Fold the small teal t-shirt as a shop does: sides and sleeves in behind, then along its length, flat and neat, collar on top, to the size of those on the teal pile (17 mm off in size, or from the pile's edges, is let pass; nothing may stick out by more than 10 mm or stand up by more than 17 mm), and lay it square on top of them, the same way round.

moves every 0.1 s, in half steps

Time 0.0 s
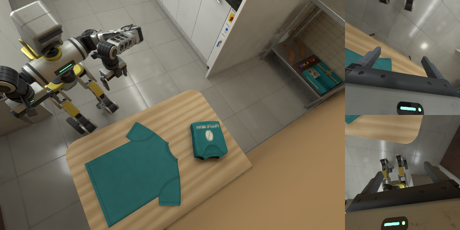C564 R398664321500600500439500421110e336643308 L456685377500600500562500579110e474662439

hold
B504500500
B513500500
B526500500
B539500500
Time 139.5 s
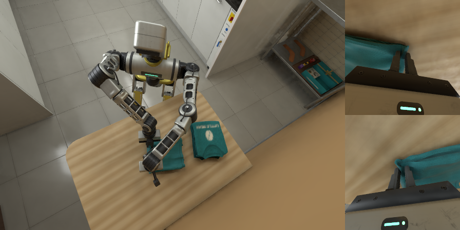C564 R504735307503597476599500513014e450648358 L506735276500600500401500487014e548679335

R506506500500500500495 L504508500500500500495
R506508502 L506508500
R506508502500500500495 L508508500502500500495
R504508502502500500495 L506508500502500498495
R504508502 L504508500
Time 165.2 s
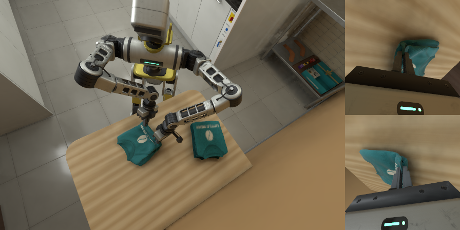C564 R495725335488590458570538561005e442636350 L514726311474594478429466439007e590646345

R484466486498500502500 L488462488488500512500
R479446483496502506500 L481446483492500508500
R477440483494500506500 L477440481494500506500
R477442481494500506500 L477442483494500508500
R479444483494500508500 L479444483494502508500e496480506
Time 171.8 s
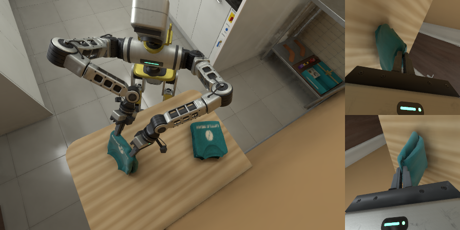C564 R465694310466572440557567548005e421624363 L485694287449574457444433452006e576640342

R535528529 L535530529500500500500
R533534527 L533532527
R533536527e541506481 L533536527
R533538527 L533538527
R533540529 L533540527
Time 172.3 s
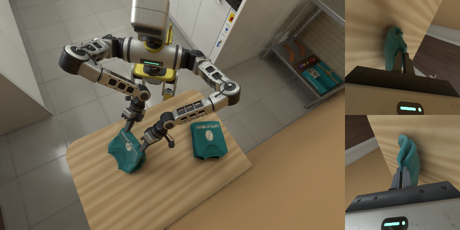C564 R474703317466572440557567548005e431626358 L494702294449574457444433452006e586641344

R531540527 L531540525
R529538525 L529540525
R529538525 L529538525
R529536525 L529536525e526518509
R529536523 L529538525e524520509
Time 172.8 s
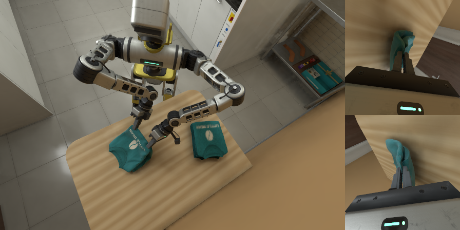C564 R483714325466572440557567548005e442632353 L503714302449574457444433452006e594646347

R527536523 L529536523498500500500e526522511
R527536523 L529536521
R525534521 L525534521
R523530519 L523532519
R521528517 L521528517e524538511
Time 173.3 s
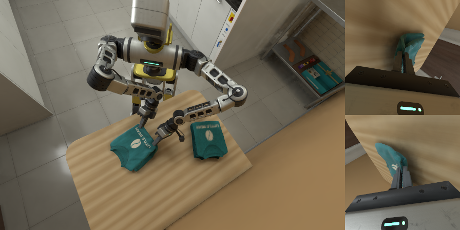C564 R490724331466572440557567548005e453639350 L510723307449574456444433452006e601653350

R518526515 L518526515e522536511
R518524515 L518524515
R516520514 L516522514
R514520514e518524495 L514520512
R512518512e508530492 L512518512
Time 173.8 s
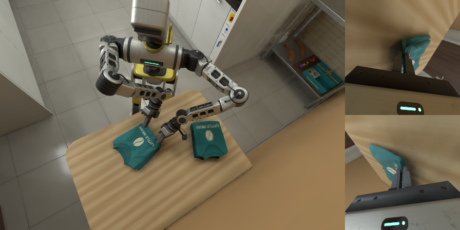C564 R494730335466572440557567548005e460645348 L514729311449574456444432452006e606661353

R510516510e508530494 L512516510e512520510
R510514508e510522496 L510516510e510524512
R510512508 L508512508e512518510
R504508506 L504506504e506512506
hold
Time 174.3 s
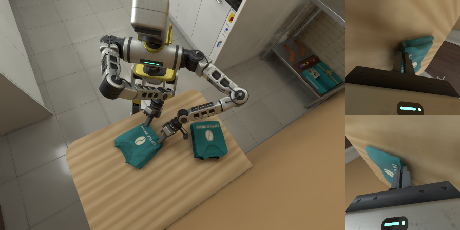C564 R496733336466572440557567548005e462650347 L516733313449574456444433452006e609665355

hold
hold
L502504498498500504500
L502506498494498508500
L502506500492498510500
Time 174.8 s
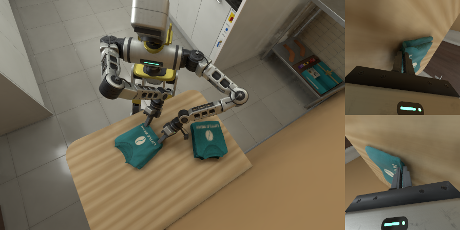C564 R496733336466572440557567548005e462650347 L516733313446571454447429454006e610667356

L500504500492500510500
L500502498494500506500e508522512
L498498498498500502507
L498496496
L496494496500500500509
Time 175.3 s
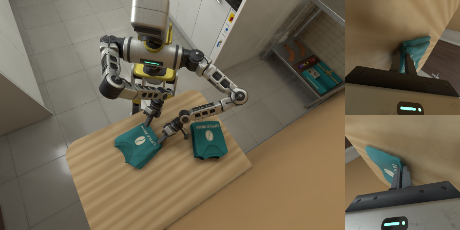C564 R496733336466572440557567548005e462650347 L516733312444567452449426456019e612671358

L496494496
L496494498500500500506
L496494498
L496496498500500500506
L496496496
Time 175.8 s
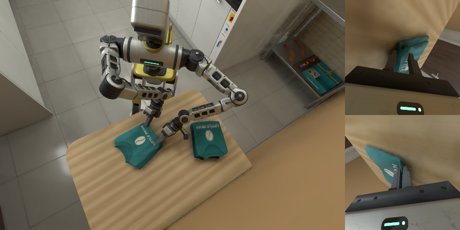C564 R496733336466572440557567548005e462650347 L515732312444567452449426456030e611670358

L496496496500500500506
L498496498
hold
hold
hold
L500502500504500494496
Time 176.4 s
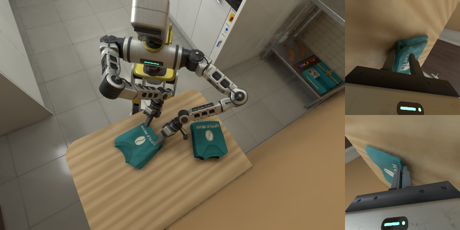C564 R496733336466572440557567548005e462650347 L515731311444567452449426456036e611670357

L500504500508502488500
L498504500513502482500
L498504498519500477500
L496504498521500477500
L498502498521500475500
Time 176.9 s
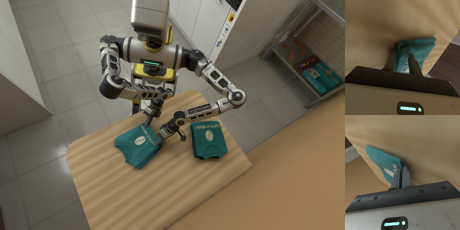C564 R496733336466572440557567548005e462650347 L514732311456582463437443447032e603662350

L498502500521500475500
L498504500521500475500
L498504500523500473500
L498504498523500473500
L498504500521500475500
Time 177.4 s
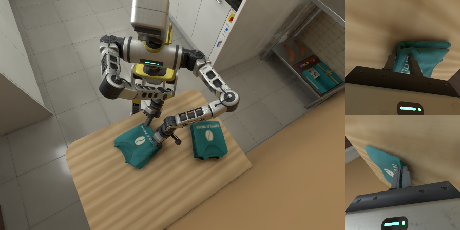C564 R496733336466572440557567548005e462650347 L514733310479596482427472438032e590655342

L498504500521500475500
L500504500523500473500
L500506500521500475500
L498504500512500486500
L500502502504500496500
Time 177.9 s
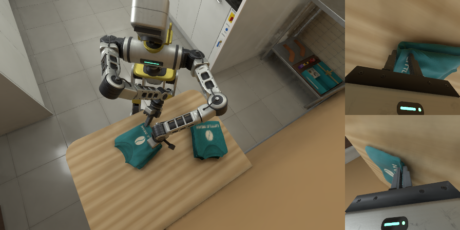C564 R496733336466572440557567548005e462650347 L514734310499600499423499436032e576655337

hold
L500502500
hold
L500500500498500502500
L500498498490498510500
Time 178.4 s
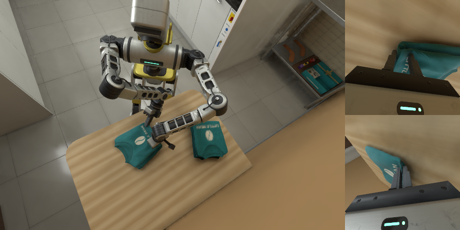C564 R496733336466572440557567548005e462650347 L514734311498600498424497435032e577655337

L500496498483498521500
L502496500479500525500
L502496500477500527500
L500496500475500527500e555498526
L502496500475500527500
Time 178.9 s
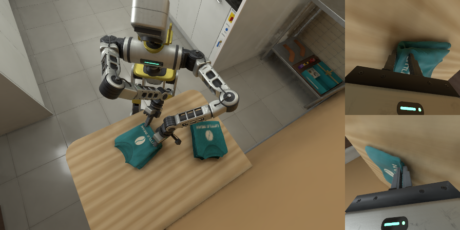C564 R496733336466572440557567548005e462650347 L514733311474594477429465439032e590655343

L502494500477500529500
L502496502477500529500
L502496502477500527500
L502496502477500527500
L502498502479500525500
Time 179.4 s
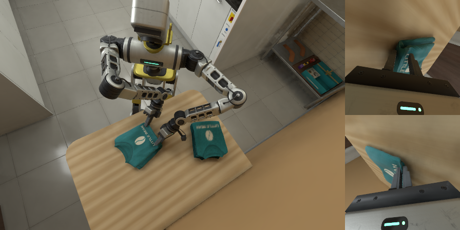C564 R496733336466572440557567548005e462650347 L514732311451577458442436450032e605663351

L504502504481500523496
L504502504486500516500
L504502502492500508495
L502502500498500500500
L500502500504500494500
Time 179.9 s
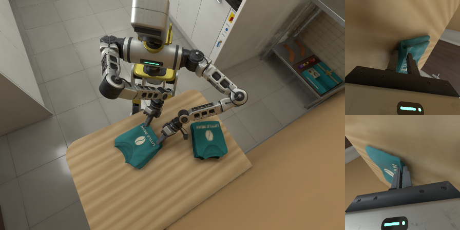C564 R496733336466572440557567548005e462650347 L515732312445569453448427455023e611670357

L498502498512500486500
L498502498519500477500
L498502498523500473500
L500504500525500473500
L500504500525500473500
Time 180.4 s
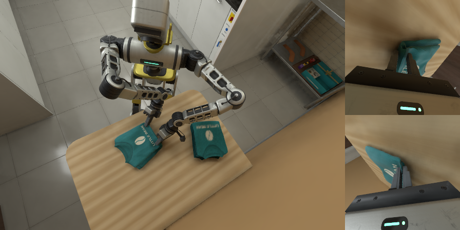C564 R496733336466572440557567548005e462650347 L515733311462587468434450443023e601660349

L498502500523500471500
L498502500523500473500
L498502500523500473500
L498504498521500473500e441482474
L498504500521500475500
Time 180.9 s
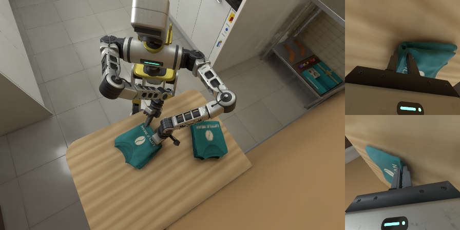C564 R496733336466572440557567548005e462650347 L514734311486598488425482436023e587654341

L500502500523500475500
L500502500521500475500
L498502502512500486500
L500502502504500496500
hold
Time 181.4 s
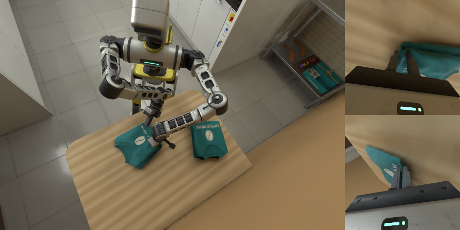C564 R496733336466572440557567548005e462650347 L515734311500600500424500435023e576654338

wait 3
L500502500
L500504500
L500506500
L500506500
L500506500
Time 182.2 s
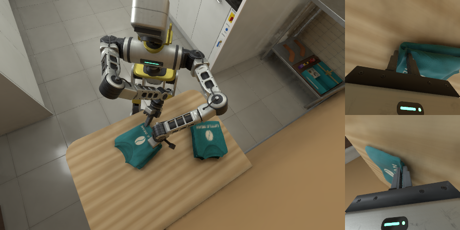C564 R496733336466572440557567548005e462650347 L514735311500600500424500435023e576654338

hold
hold
L500506500
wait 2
L500506500500500500495
L498506498
L498506496502500498495
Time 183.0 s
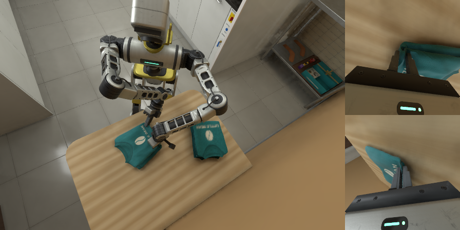C564 R496733336466572440557567548005e462650347 L514735311499600499424499435019e576654337

L496506496
L496506498500500500494
L496506496500500500500
hold
L498508498
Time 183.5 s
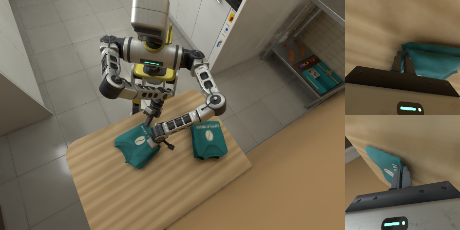C564 R496733336466572440557567548005e462650347 L513735310500600500424500435009e575654337

L498508498
L498506498
hold
L498508498
hold
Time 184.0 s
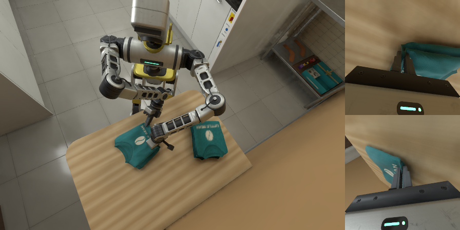C564 R496733336466572440557567548005e462650347 L513735310500600500424500435009e574655337

hold
L500508500
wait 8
L500498500496500506500
L500496500490500512500
L502494500485500518500
L504490502481500523500
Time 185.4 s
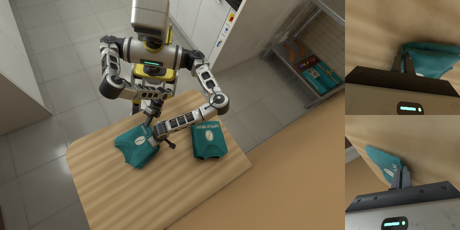C564 R496733336466572440557567548005e462650347 L513734310492599493424489435009e580654339

L506490502477500527500
L506492504477500527500
L508494506477500527500
L508498506475500527500
L508500508477500529500
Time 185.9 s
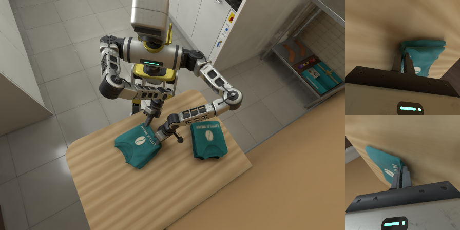C564 R496733336466572440557567548005e462650347 L515732311467590472431457442009e597656346

L508500508477500529500
L508500506477500527500
L506500506481500523500
L504500502488500512500
L502502500
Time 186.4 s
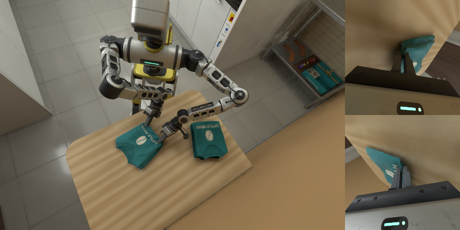C564 R496733336466572440557567548005e462650347 L516732313449575457443434451008e609665355

hold
hold
hold
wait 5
L500500500500500500497
hold
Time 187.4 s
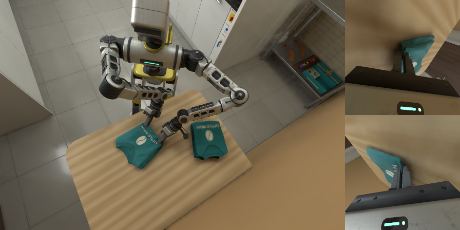C564 R496733336466572440557567548005e462650347 L516732313449575457443433451007e609666355

hold
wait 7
R498490496 L496490496498500502500
R494480492500498502500 L492480492e496484496
R490474490 L490474492
R488472490 L488472490
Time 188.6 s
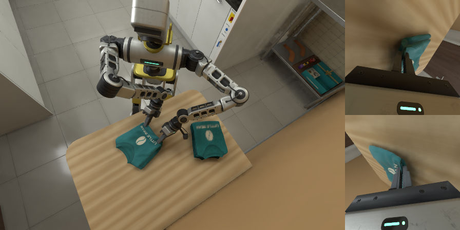C564 R495729335466572439556567549005e459647348 L515729312449574456444433452007e608663354

R488468488 L488470488
R486466488 L486466486
R484460486498500500500 L484460486
R482456485 L482456485e488466492
R479450483 L479448483
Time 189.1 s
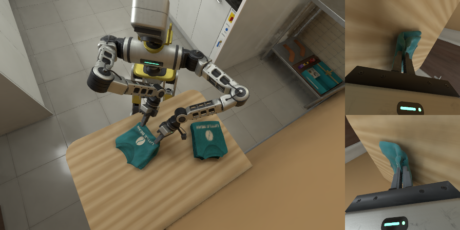C564 R491719331467572439556567548005e451640349 L511719308449574456444433452007e605657352

R477444481 L477444481
R475442479 L475442479
R475442479 L475440481e478464493
R479444481 L477442481e480466495
R482448485 L481448483e484474496
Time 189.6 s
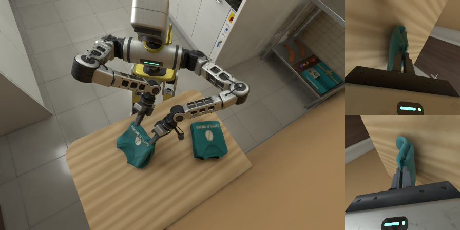C564 R485703326467572439556567548005e439631353 L504703303449574456444433452007e599647350

R484454484 L484454484e486478496
R484458486 L484458486e486480496
R486460486 L486460488
R486462488 L488460488
R486462488 L486460488
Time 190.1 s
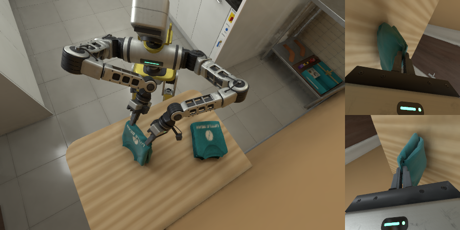C564 R480692322466572439556567548005e432625358 L500691299449574456444433452007e595642349

R488464488 L486464488
R488466490 L488466490
R490466490 L490468490
R490468490 L490468490
R490470492 L492470492
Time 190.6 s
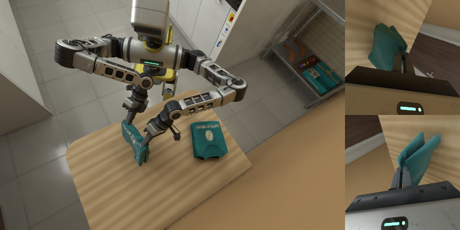C564 R477682320466572439556567548005e427622361 L497682296449574456444433452007e591639348

R492474494 L492472494
R494476494 L494476494
R496486496 L496488496
L498496498
R500500500
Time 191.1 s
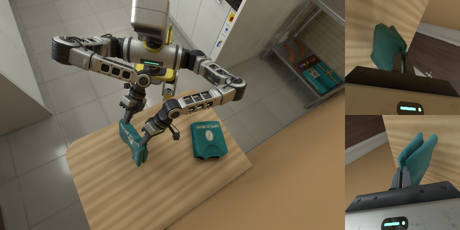C564 R476677318466572439556567548005e425621363 L495677295449574456444433452007e589637348

hold
hold
hold
hold
hold
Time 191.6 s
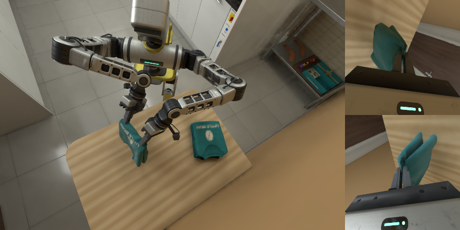C564 R476677318466572439556567548005e425621363 L495677295449574456444433452007e589637348

hold
hold
hold
hold
hold
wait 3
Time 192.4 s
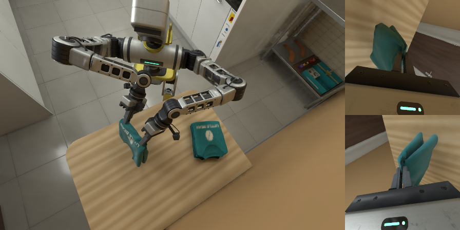C564 R476677318466572439556567548005e425621363 L495677295449574456444433452007e589637348

R500488494 L500490496
R498478488500498500500 L500480490500498502500
R498474486500498502500 L500476490498496502500
R498476486498496502500 L502476490498496502500e496486506
R498476486498496502500 L502474488498496502500
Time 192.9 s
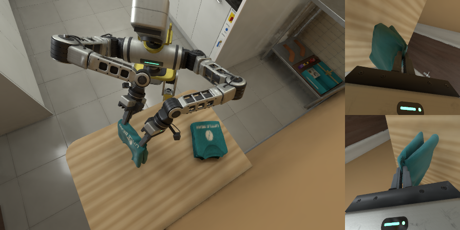C564 R475672316467571438555568549005e424620364 L496672293449573455445432451007e589635349

R496474488498496502500 L500476488
R496474488498496502500e496488510 L500476490498496502500
R498476486498496502500e498490510 L500476490
R498478486498496502500 L500474488498496502500
R498478486 L500478490
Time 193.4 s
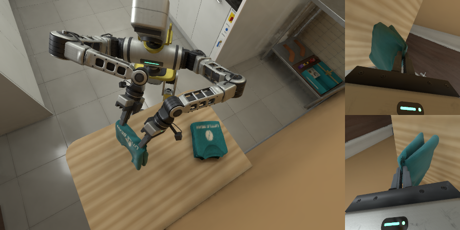C564 R474666312468570436552569550005e423619366 L495665290450572452448431450007e587633349

R498484492 L500486494
hold
hold
hold
hold
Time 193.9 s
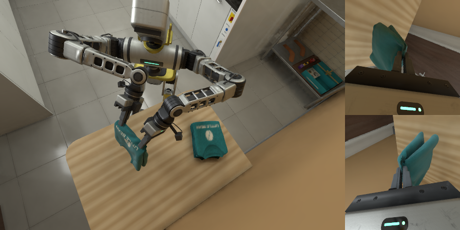C564 R474664311468570436552569550005e423618367 L495664289450572452448430450007e586633349

hold
hold
B500500501
B501500507
B503500517
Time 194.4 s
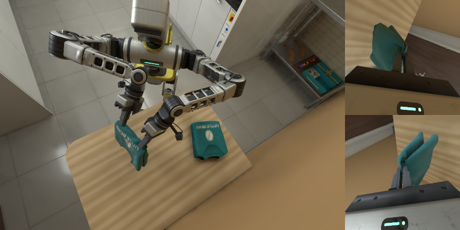C564 R475664311469570436551569550005e423618366 L496664289450572451449430450007e587633349

L502500500 B505500529
R502500500 L504500500 B506500540
R504500500500498500500 B508500550
L502498500500498500500 B509501558
B511501565
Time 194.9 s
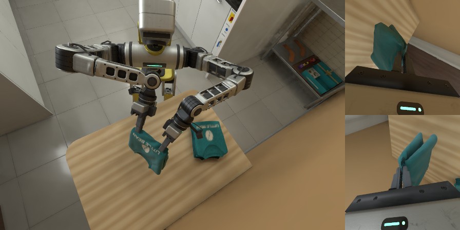C564 R494664304481570431542569559005e434618350 L519664286459572444458430442007e598633361

L502500500 B511501571
B512501575
B512501576
R502500500 B512501576
B512501574
